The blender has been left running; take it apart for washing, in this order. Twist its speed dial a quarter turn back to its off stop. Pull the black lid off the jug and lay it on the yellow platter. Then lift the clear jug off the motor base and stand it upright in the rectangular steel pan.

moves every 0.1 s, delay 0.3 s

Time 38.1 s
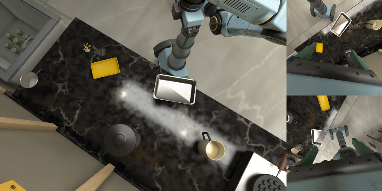C578 R498629396500600500479500598110e527615452 L528639337500600500521500402110e597614324

hold
hold
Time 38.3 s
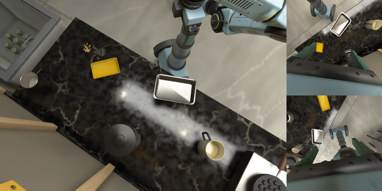C578 R497627396500600500479500598110e525611454 L528637337501600500521500402110e597610324

hold
L498504500502498502500
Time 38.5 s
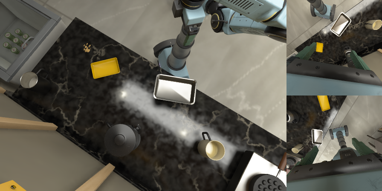C578 R498628396500600500479500598110e525610455 L529637337501600500521500402110e597610324

L497509498505495504497e504512486
L495518493510490507500
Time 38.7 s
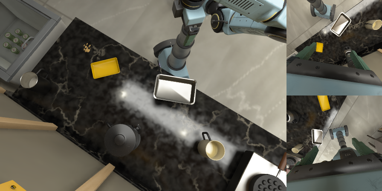C578 R498628396500600500479500598110e525610454 L529637337501600500521500402110e597610324

L492526490514486511497
L490531489517483513500
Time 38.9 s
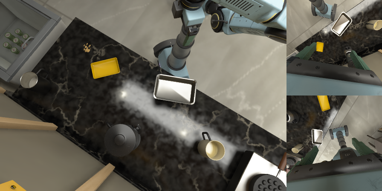C578 R497628397500600500479500598110e525610454 L528639337499600502524502403110e598610323

L490532489519482514497
L489532488519481514500
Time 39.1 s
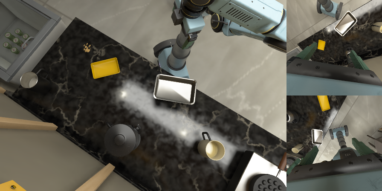C578 R497627396500600500479500598110e525610454 L527643336492599510532512406105e599615318

L489531487518481514497e516565470
L490527489516484511500e513558479
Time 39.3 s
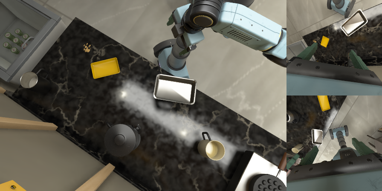C578 R498627396500600500479500598110e525610454 L524650333480596521542528414102e603623311

L491523493514487509500e516538492
L491521493512487507497e524515504
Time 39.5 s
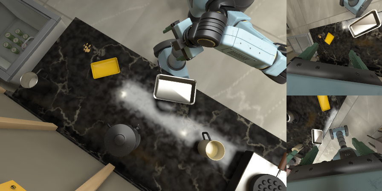C578 R498627396500600500479500598110e525610454 L522657330466589531550545426099e607636304

L491524490514484508500e534499515
L491529487518481509497
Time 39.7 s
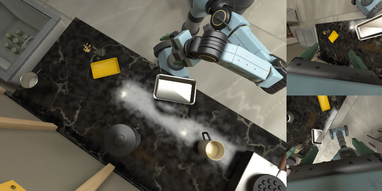C578 R498628396500600500479500598110e525611454 L520663328456582537554557438099e610649299

L491532483520479509500
L490532482520478509497
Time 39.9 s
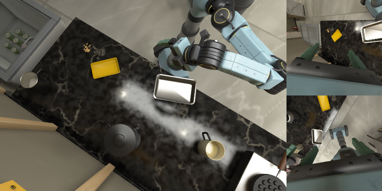C578 R497627396500600500479500598110e525610454 L518668327447575539556565449096e615653299

L489533482519478508500
L490533483519478507497
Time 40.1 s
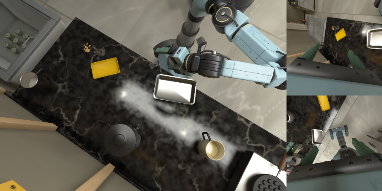C578 R498627397500600500479500598110e525610455 L516674324436566541557575468093e623653303

L490533482520478507500
L490533480520477506497
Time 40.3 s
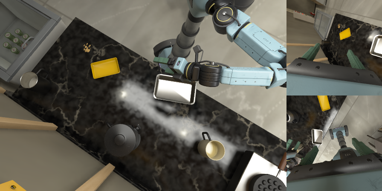C578 R498627396500600500479500598110e525610454 L514682320426555538556582489090e628654305

L490535479520477505500
L491536479519477504497
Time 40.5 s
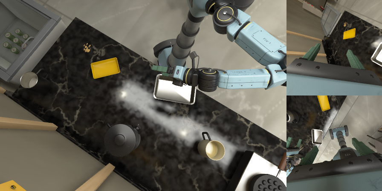C578 R497627396500600500479500598110e525610454 L512689316417546532551585510087e631656307

L492537479519477503500
L492538478519476503496
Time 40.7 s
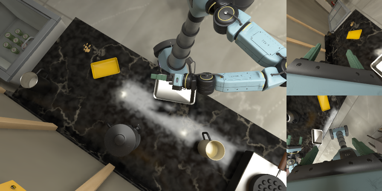C578 R498627396500600500479500598110e525610455 L510696312411538524544584531084e632659306

L492539477518476502500
L492541477518476501497
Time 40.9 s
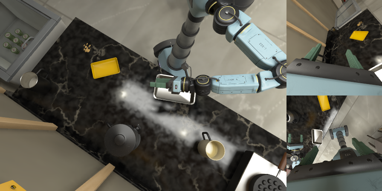C578 R497627396500600500479500598110e525610455 L508704307406532513534580550081e631664305

L493544477518475500500
L493546476517475499496
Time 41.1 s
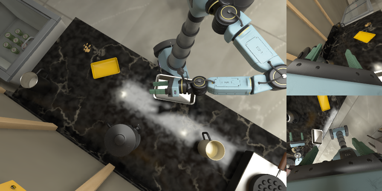C578 R498627396500600500479500598110e525610455 L506713302404529500522572566077e630671304

L494548475516474498500e460501481
L494549474515474497496e448493479
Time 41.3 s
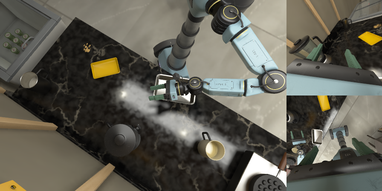C578 R498627396500600500479500598110e525610455 L504721298405529487508562578074e627677302

L494553474514473496500e439496481
L494555474513472495496e436503487
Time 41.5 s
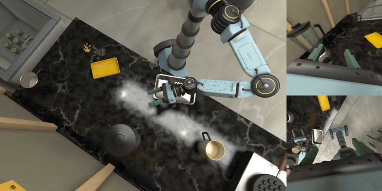C578 R498627396500600500479500598110e525610455 L503732292409532473493552585070e621680299

L495554475511474494500e440511494
L495550477509476494500e447513498
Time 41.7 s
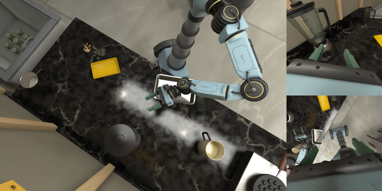C578 R498627396500600500479500598110e525610454 L502742287417538460477543587066e610679294

L497538484507482495500e461514502
L498522490504488496500e476507502
